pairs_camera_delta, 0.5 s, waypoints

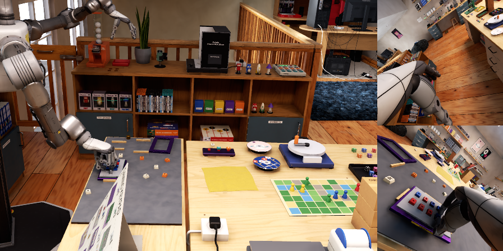R -329 177 1585, 13 94 31, 99 -11 -7, 1, tips 18 38 122, 19 62 124, 7 49 68, -11 47 60. L -361 -489 2150, -4 93 37, -93 11 -35, 104, tips 9 10 133, 25 -112 135, 6 -113 135, -11 -113 131. Base. Camera 804, 4 -93 -37

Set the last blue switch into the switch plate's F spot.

R: position x=+1 y=+7 z=+1 rotation rx=+7.3 ry=-2.9 rz=+7.7 grip=-1 thumb thumb_x=+1 thumb_y=+5 thumb_z=-1 index index_x=+0 index_y=-4 index_z=-1 middle middle_x=+0 middle_y=-1 middle_z=+2 ring ring_x=+0 ring_y=-1 ring_z=+2 | L: position x=+0 y=+0 z=+0 | base forward=+0 left=+0 turn_left=+0.0
